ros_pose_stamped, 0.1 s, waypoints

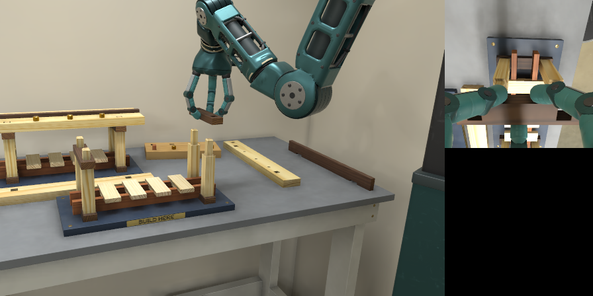R 452 -4 214, 0 6 -100, -64 77 4, 32, tips 0 -22 151, 19 11 151, -25 14 153. Base. Camera -241 720 425, 64 -72 -28, -74 -67 5
pose: {position: {x: 0.4516, y: -0.0044, z: 0.2139}, orientation: {x: -0.338, y: 0.941, z: 0.026, w: 0.010}}
gripper: {position: 0.0320}
thumb: {thumb_x: 0.0000, thumb_y: -0.0222, thumb_z: 0.1510}
index: {index_x: 0.0192, index_y: 0.0111, index_z: 0.1512}
middle: {middle_x: -0.0247, middle_y: 0.0143, middle_z: 0.1528}
base: {forward: 0.0000, left: 0.0000, turn_left: 0.000}

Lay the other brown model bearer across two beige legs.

pose: {position: {x: 0.4431, y: 0.0163, z: 0.2018}, orientation: {x: -0.340, y: 0.939, z: 0.038, w: 0.011}}
gripper: {position: 0.0178}
thumb: {thumb_x: -0.0010, thumb_y: -0.0188, thumb_z: 0.1495}
index: {index_x: 0.0120, index_y: 0.0129, index_z: 0.1492}
middle: {middle_x: -0.0099, middle_y: 0.0054, middle_z: 0.1461}
base: {forward: 0.0002, left: 0.0000, turn_left: 0.001}
